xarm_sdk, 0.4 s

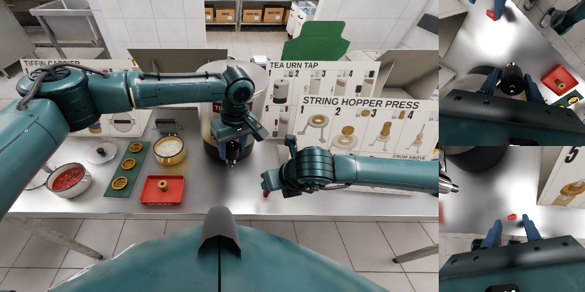R 385 -155 90, 37 9 -92, 22 -98 0, 44. L 456 -36 152, -1 0 -100, -43 90 0, 50. Base. Head 0 48. Camera 108 0 562, 67 0 -74, 0 -100 0
right.set_servo_cartesian([384.8, -155.4, 90.2, -179.7, -22.5, 12.4])
right.set_gripper_position(337)
left.set_servo_cartesian([455.5, -36.4, 151.9, 180.0, -0.5, -154.3])
left.set_gripper_position(389)
base.move(0.0, 0.0, 0.0)
head.move(0.0, 48.0)

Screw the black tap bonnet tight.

right.set_servo_cartesian([384.8, -155.3, 90.0, -179.7, -22.5, 12.4])
left.set_servo_cartesian([455.0, -35.7, 151.3, 180.5, -0.2, -164.3])
left.set_gripper_position(258)
base.move(-0.1, -0.1, 0.0)
head.move(0.0, 47.9)
